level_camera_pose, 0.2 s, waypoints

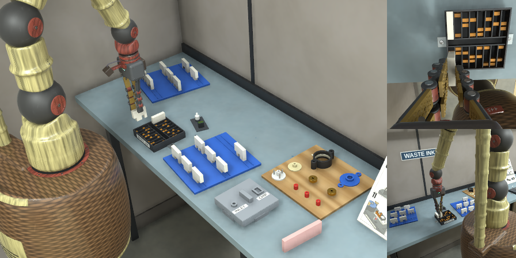R -287 1058 1681, 0 100 0, 57 0 -82, 11. Base. Camera 1171, -5 57 82, 100 9 0
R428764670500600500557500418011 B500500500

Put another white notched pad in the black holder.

R429768670499600502557502418007
